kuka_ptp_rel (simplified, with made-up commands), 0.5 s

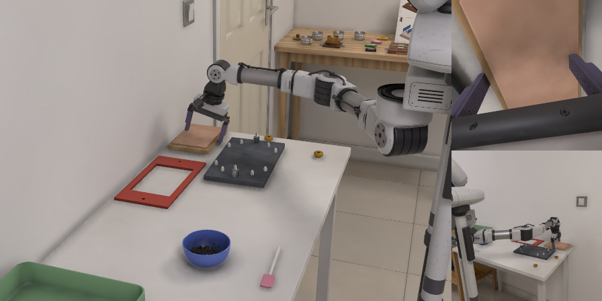R joints 57 89 -87 56 88 -77 -91, 878 -324 33, 25 0 -97, 97 0 25, 110. Torso joints 564. Base. Camera 182 1476 825, 30 -86 -41, -95 -33 0

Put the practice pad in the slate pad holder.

PTP_REL {A1 -6.91, A2 -0.42, A3 1.03, A4 -11.57, A5 -0.03, A6 0.07, A7 -4.83}
